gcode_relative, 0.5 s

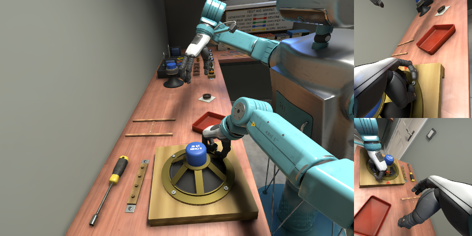R 458 -136 1063, 0 0 -100, 83 56 0, 81, tips 15 -1 124, 21 94 126, 4 95 126. L 448 81 876, 0 0 -100, -65 76 0, 0, tips 9 -37 105, 28 -57 107, 6 -44 75. Base. Camera 575 529 1310, -3 -85 -53, -99 10 -10

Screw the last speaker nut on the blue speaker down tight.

T1 G91 G1 X0.0 Y0.0 Z0.0 A0.0 B0.0 C0.0 S80.9
T2 G91 G1 X0.0 Y0.0 Z0.0 A0.0 B0.0 C0.0 S1.8
T2 M100 (thumb) 9.7 -0.4 -0.2
T2 M100 (index) -8.3 1.6 0.2
